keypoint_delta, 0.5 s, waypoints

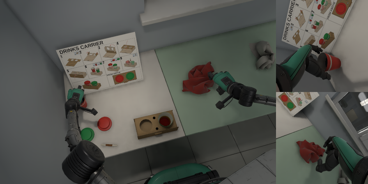R 334 863 435, 3 96 29, -47 -24 85, 31, tips 16 15 107, 16 78 108, 6 43 74, -10 40 66, -21 39 60. L -380 950 406, -37 92 12, -13 8 -99, 92, tips 15 7 124, 23 -100 125, 6 -100 126, -10 -40 66, -21 -39 59. Base. Camera 1035, -5 90 42, 100 5 0

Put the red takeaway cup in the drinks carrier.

R500500500498500504502502497t500500500i500500500m500500500r500500500l500500500 L498504501502500503501502494t500500500i500501500m500500500r500500499l500500500 B500500500
